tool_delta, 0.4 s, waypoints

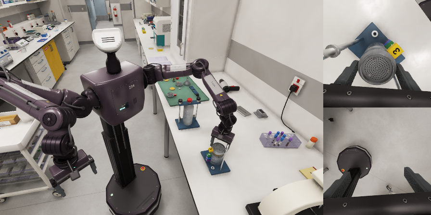R -313 586 338, 0 100 0, -69 0 -72, 110. L 324 760 642, -5 100 -6, -79 0 61, 75. Base. Camera 901, -1 59 81, 100 1 0

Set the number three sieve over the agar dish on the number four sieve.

R499499500500500500500 L499502510500500500492 B500500500
